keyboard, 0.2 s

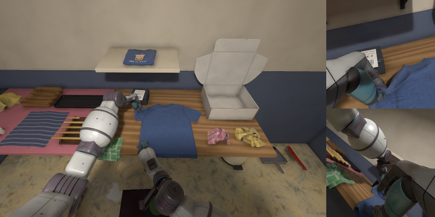R -88 650 372, -20 71 68, -39 -69 61, 35, tips 21 30 153, 30 86 154, 6 86 154. L -157 680 723, 38 92 6, 3 5 -100, 0, tips 18 -46 154, 31 -61 154, 6 -63 153. Base. Head 0 43. Camera 1505, 0 68 73, 100 0 0

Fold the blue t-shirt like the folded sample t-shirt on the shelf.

R> a4 r1 w9 k4 q3 l5
